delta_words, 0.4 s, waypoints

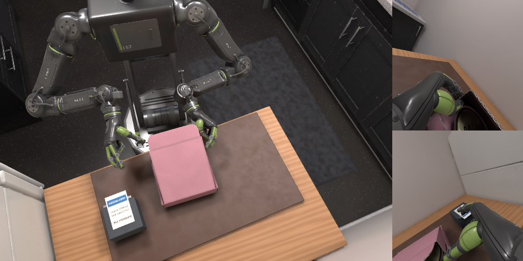R -241 975 353, 69 49 -54, -53 -16 -83, 96, tips 15 -12 123, 23 106 124, 7 106 125, -10 40 66, -21 39 59. L 11 1030 399, -12 24 -96, -99 0 12, 0, tips 15 -37 124, 23 -52 125, 6 -52 125, -10 -43 56, -22 -42 51. Camera 1139, -2 91 41, 100 2 0

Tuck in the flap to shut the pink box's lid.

R right 5 up 30 near 4 tipaway 2 ccw 11 tipleft 14t500500500i500499500m500500500r500500499l500500500 L left 1 tipaway 0 close 1t502492498i499505498m500505498r500500500l501501501
